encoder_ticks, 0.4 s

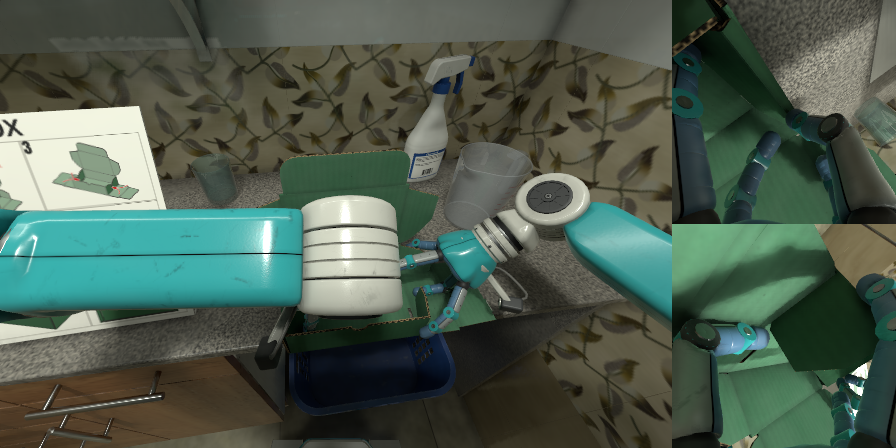R joints 12 16 -20 82 64 -80 -82, 370 -117 26, -9 70 -71, -8 70 71, 83, tips 0 -24 118, 71 0 121, 0 73 124, -66 0 122. L joints 40 9 -78 94 9 -109 18, 362 63 74, 48 33 -81, -45 89 10, 11, tips 0 11 125, 78 0 121, 0 -13 123, -49 0 122. Torso joints 646. Base. Head 0 45. Camera 156 1 383, 71 0 -71, 0 -100 0
2189,2231,1824,2978,2776,1140,1118,83,0,-24,118,71,0,121,0,73,124,-66,0,122,2509,2151,1161,3122,2154,809,2256,11,0,11,125,78,0,121,0,-13,123,-49,0,122,646,0,0,2048,2049,2559

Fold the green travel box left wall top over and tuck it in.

2190,2232,1826,2966,2780,1141,1107,91,0,-31,121,58,0,124,0,73,123,-51,0,125,2508,2151,1160,3117,2155,815,2255,8,0,8,122,77,0,122,0,-13,123,-38,0,123,646,0,0,2048,2048,2559
